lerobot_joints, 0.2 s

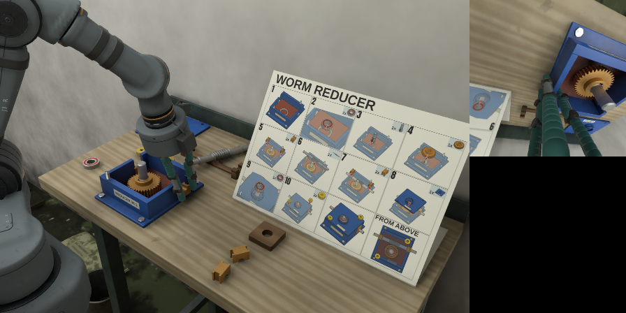R joints -65 95 14 119 -1 42 71, 447 -9 32, 22 -1 -98, -85 49 -19, 28. Torso joints 657. Camera -104 -605 629, 65 53 -54, 62 -78 -1
{"j1.pos": -65.2, "j2.pos": 95.4, "j3.pos": 14.0, "j4.pos": 119.3, "j5.pos": -0.8, "j6.pos": 42.0, "j7.pos": 71.0, "grip.pos": 22, "t1.pos": 656.7}

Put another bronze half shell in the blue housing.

{"j1.pos": -65.5, "j2.pos": 95.6, "j3.pos": 13.9, "j4.pos": 119.7, "j5.pos": -0.7, "j6.pos": 41.0, "j7.pos": 71.4, "grip.pos": 34, "t1.pos": 656.5}
